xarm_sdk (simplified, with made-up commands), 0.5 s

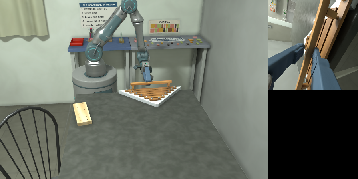R 388 236 818, 83 -31 -47, -44 16 -88, 25. Base. Camera 1700 -596 1584, -77 43 -46, 48 88 0
arm.set_servo_cartesian([388.1, 236.5, 817.6, -117.8, -0.2, -110.6])
arm.set_gripper_position(233)
base.move(0.0, 0.0, 0.0)

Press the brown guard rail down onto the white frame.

arm.set_servo_cartesian([375.9, 243.0, 831.4, -125.2, -1.2, -110.4])
arm.set_gripper_position(228)
base.move(0.0, -0.1, 0.0)
